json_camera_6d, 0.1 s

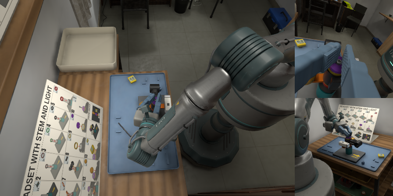R 41 -3 722, 23 -69 69, 97 19 -13, 8. Camera 801, 3 -48 -88
{"arm": {"position": [0.041, -0.003, 0.722], "rotation": [0.036, -0.698, -0.715, 0.973, 0.188, -0.135], "gripper": 0.008}}

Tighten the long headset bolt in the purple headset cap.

{"arm": {"position": [0.041, -0.002, 0.722], "rotation": [0.035, -0.698, -0.716, 0.973, 0.187, -0.135], "gripper": 0.030}}
